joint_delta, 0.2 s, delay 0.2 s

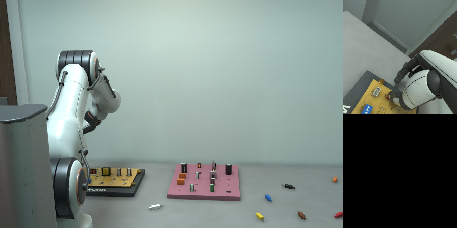R joints -7 50 67 21 78 -125, 711 225 64, -1 3 -100, -1 100 3, 10, tips 30 42 177, 30 90 178, 8 57 91, -14 53 83, -30 54 77. Torso joints 488. Base. Camera -658 -344 593, 96 14 -23, 13 -99 -3

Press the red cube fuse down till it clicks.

R502516503513484489502t499499500i500500500m500500500r499500500l501500500
